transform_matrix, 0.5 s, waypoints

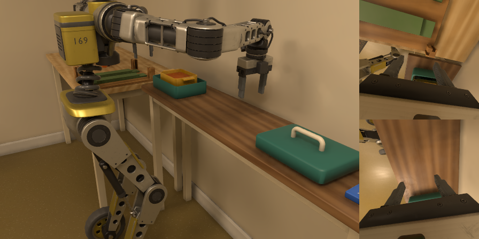R 417 -374 135, -1 7 -100, 100 3 0, 76. L 323 381 145, 1 1 -100, 100 3 1, 76. Base. Camera -268 -1185 471, 42 82 -39, 89 -46 -2
right matrix: -0.028 1.000 -0.006 0.417 0.997 0.028 0.072 -0.374 0.073 -0.003 -0.997 0.135; gripper: 0.076
left matrix: -0.028 1.000 0.007 0.323 1.000 0.028 0.008 0.381 0.008 0.007 -1.000 0.145; gripper: 0.076
base: 0.000 0.000 0.000

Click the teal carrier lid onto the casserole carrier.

right matrix: -0.023 1.000 -0.005 0.420 1.000 0.023 0.018 -0.568 0.018 -0.005 -1.000 0.143
left matrix: -0.028 1.000 0.007 0.323 1.000 0.028 0.009 0.381 0.008 0.007 -1.000 0.144
